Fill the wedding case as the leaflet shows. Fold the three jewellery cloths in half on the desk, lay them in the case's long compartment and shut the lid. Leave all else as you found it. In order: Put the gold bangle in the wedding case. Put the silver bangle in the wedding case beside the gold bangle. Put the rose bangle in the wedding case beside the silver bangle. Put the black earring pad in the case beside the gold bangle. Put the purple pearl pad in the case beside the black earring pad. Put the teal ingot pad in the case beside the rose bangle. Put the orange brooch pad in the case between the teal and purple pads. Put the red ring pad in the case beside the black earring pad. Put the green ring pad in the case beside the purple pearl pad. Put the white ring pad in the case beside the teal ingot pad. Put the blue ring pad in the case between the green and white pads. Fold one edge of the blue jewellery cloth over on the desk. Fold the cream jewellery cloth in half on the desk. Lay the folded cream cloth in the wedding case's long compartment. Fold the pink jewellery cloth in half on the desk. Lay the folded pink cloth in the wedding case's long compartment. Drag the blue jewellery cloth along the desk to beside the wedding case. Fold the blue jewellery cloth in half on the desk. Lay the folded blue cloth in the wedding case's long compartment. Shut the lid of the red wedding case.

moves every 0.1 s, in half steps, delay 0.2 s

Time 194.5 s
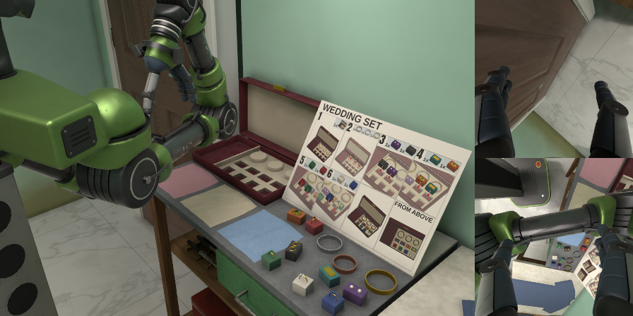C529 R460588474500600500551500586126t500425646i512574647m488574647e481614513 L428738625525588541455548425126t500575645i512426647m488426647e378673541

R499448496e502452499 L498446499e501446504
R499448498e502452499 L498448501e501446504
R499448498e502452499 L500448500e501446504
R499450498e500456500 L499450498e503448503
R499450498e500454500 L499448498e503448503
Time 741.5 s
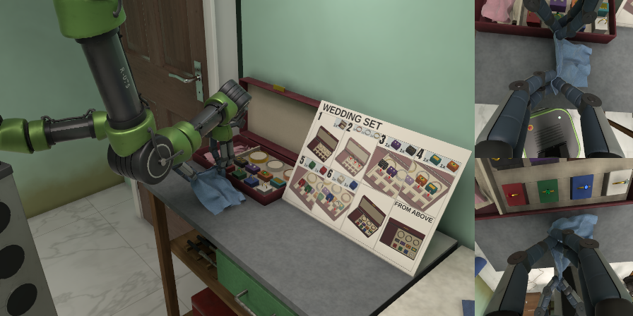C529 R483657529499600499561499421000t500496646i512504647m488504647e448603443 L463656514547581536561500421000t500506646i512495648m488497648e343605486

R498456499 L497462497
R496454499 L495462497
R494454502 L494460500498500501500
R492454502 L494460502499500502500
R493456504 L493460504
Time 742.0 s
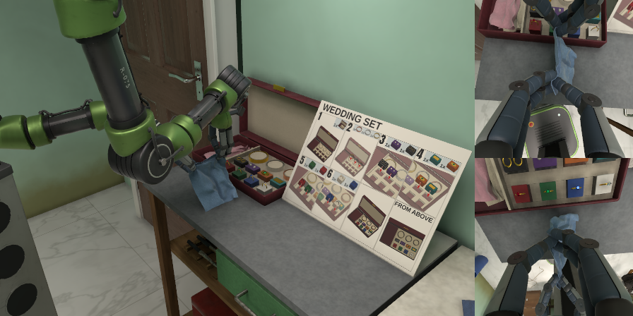C529 R483647529499600499561499421000t500496646i512504647m488504647e448603443 L463648513546582536561500421000t500506646i512495648m488497647e343605486

R491458504 L493462506
R493464504 L493468506
R494474502 L495476503
R496484501 L496484501
hold
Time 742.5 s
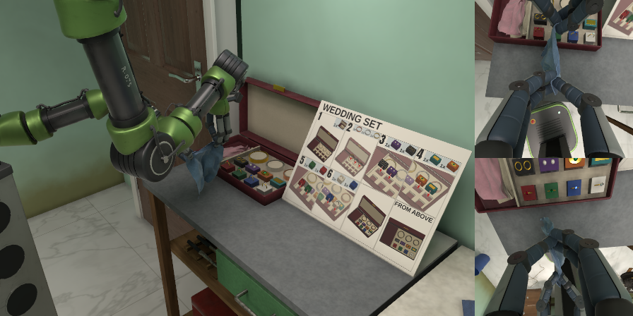C529 R482638530499600499561499421000t500496646i512504647m488504647e449603445 L461640514545582535561500421000t500506646i512495648m488497647e343605486

L498498499
hold
hold
hold
hold
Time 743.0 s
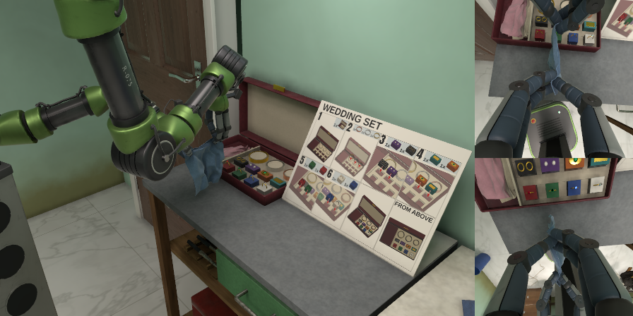C529 R482636530499600499561499421000t500496646i512504647m488504647e449603446 L461638514545582535561500421000t500506646i512495648m488497647e343605486

hold
L498498499498500501500
hold
hold
hold
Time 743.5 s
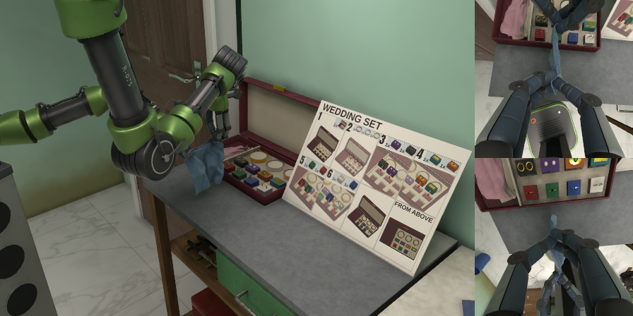C529 R482636530499600499561499421000t500496646i512504647m488504647e449603446 L461638514545583535561500421000t500506646i512495648m488497647e343605486

hold
hold
hold
hold
hold
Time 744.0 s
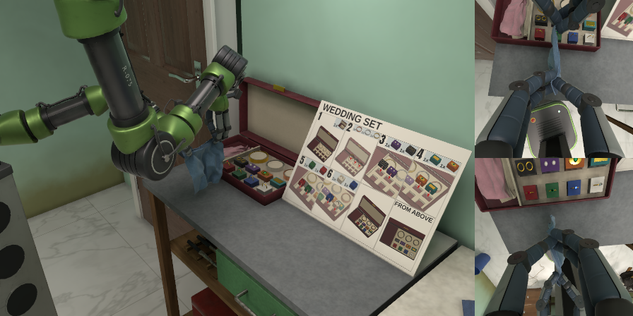C529 R482636530499600499561499421000t500496646i512504647m488504647e449603446 L461638514544583534561500421000t500506646i512495648m488497647e343605486

hold
hold
hold
hold
hold
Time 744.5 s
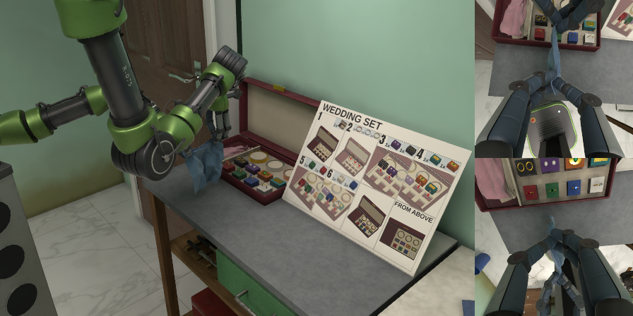C529 R482636530499600499561499421000t500496646i512504647m488504647e449603446 L461638514544583534561500421000t500506646i512495648m488497647e343605486

hold
hold
hold
hold
hold
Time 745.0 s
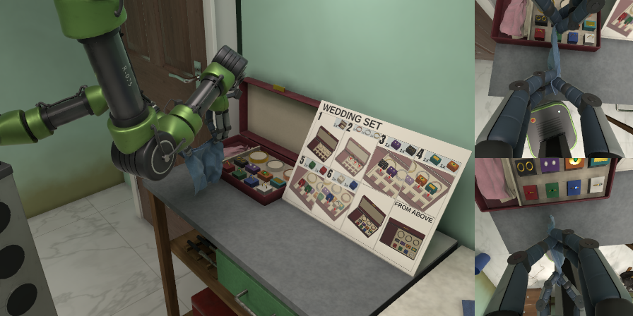C529 R482636530499600499561499421000t500496646i512504647m488504647e449603446 L461638514544583534561500421000t500506646i512495648m488497647e343605486

hold
hold
hold
hold
hold
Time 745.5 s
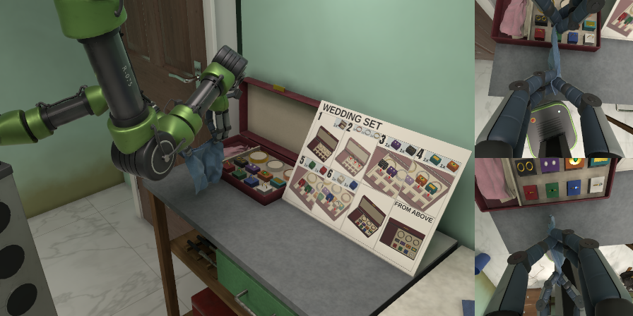C529 R482636530499600499561499421000t500496646i512504647m488504647e449603446 L461638514544583534561500421000t500506646i512495648m488497647e343605486

hold
hold
hold
hold
hold
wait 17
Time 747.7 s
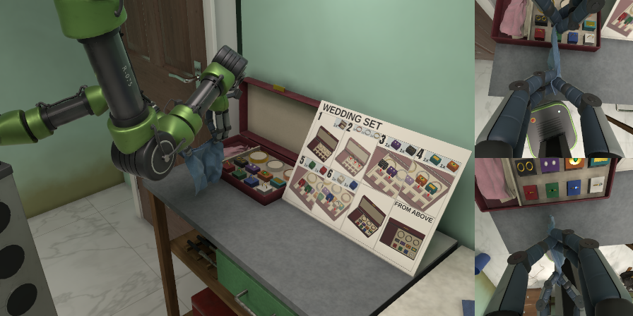C529 R482636530499600499561499421000t500496646i512504647m488504647e449603446 L461638514544583534561500421000t500506646i512495648m488497647e343605486

hold
hold
hold
hold
hold
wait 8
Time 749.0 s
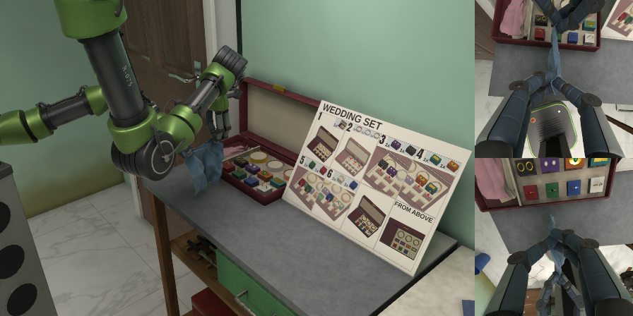C529 R482636530499600499561499421000t500496646i512504647m488504647e449603446 L461638514544583534561500421000t500506646i512495648m488497647e343605486

hold
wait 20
R501504496502500499500 L501504496502500501500
R504510491504500501500 L504510491
R509518485505500503500 L509518485505500503500
R511522480505500505500 L512524482505500505500
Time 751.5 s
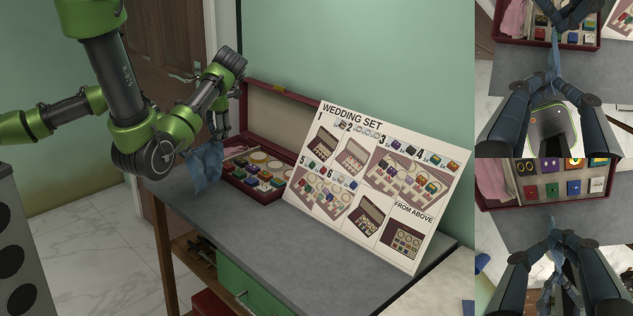C529 R482636530499600499561500421000t500496646i512504647m488504647e449603445 L461638514544583534561500421000t500506646i512495648m488497647e343605486

R513526480505500505500 L515526479507500504500
R515526478505500505500 L515526478505500505500
R515526478505500503500 L514526476505500503500
R517526477505500503500 L514526476
R515526478 L517524477502500501500
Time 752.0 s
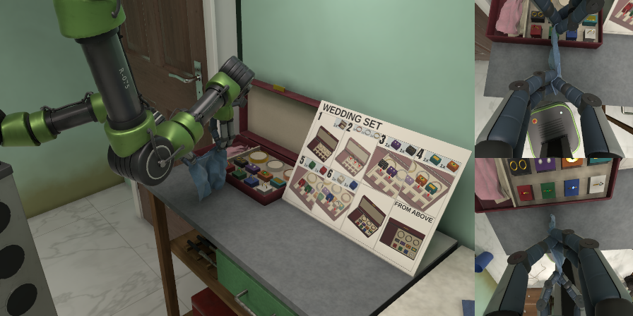C529 R485641526496600503561505421000t500496646i512504647m488504647e448603442 L464643511542583538561506421000t500506646i512495648m488497647e346605486

R517524477502500501500 L517524477502500501500
R514524476502500501500 L515524478503500503500
R516524475504500501500 L514526476
R514526476 L514524476502502501500
R515524478502500501500 L514526476504502501500
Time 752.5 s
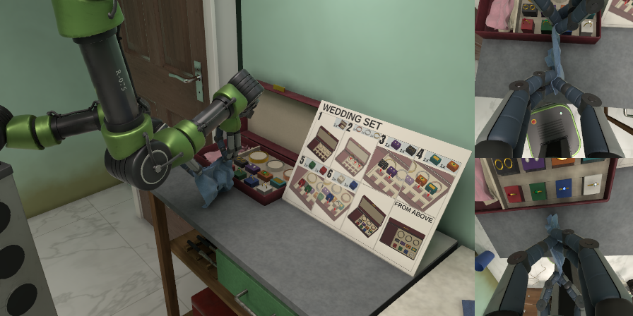C529 R488647522494600505561508421000t500496646i512504647m488504647e447604439 L468649506540583540561509421000t500506646i512495648m488497647e349605487

R515524478503500503500 L515524478504500501500
R515524478 L515526478503500503500
R517526477503500503500 L515524478503500503500
R515524478 L515524478
R511520480502500501500 L511520480502500501500
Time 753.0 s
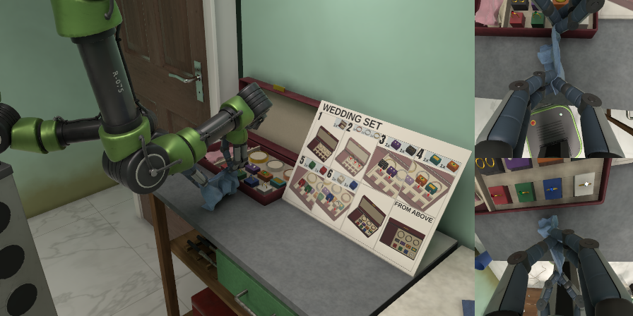C529 R492653517492599508560511421000t500496646i512504647m488504647e447604437 L472655501538582542561512421000t500506646i512495648m488497647e353604487

R508514483 L508514483
R504508491502500499500 L504508491
hold
hold
L498498499
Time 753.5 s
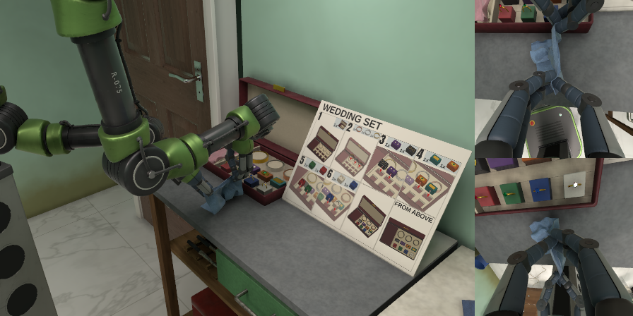C529 R495658513491599510560513421000t500496646i512504647m488504647e446604436 L474660497537582543560514422000t500506646i512495648m488497647e357604486

hold
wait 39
R495500503498498499500 L497502503498498499500
R489504507495496495500 L495504505495498495500
R485506514492496492500 L492506510492496492500
R480508518489496490500 L491508513489496490500
